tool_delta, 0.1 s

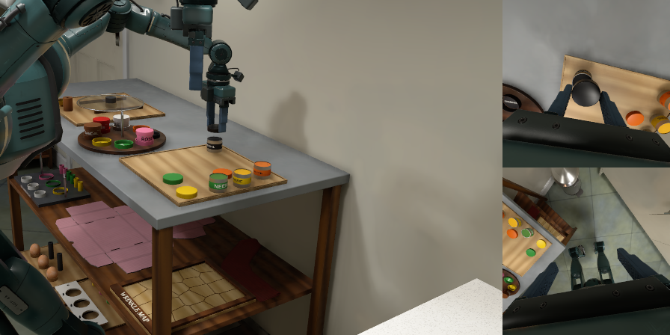R -83 200 980, 0 100 0, 8 0 -100, 110. L -71 460 1571, 0 100 0, 59 0 -81, 51. Base. Camera 1368, 2 35 94, 100 -6 0

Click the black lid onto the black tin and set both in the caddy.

R500500500 L503495499500500500488 B500500500
